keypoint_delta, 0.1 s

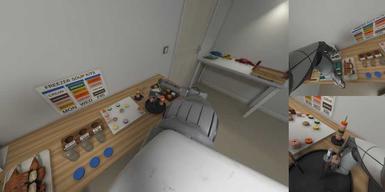R 81 718 713, -16 96 -24, -83 0 56, 22, tips 14 25 134, 16 78 136, 7 49 68, -11 46 60. L -422 129 28, 0 100 0, 86 0 -51, 104, tips 9 10 133, 25 -112 135, 6 -113 135, -11 -113 131. Base. Head -59 43. Camera 765, 0 68 73, 100 0 0

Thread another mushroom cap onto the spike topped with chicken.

R500497499503499499496499504t500498500i500500500m500499506r500499506 L500500500 B500500500
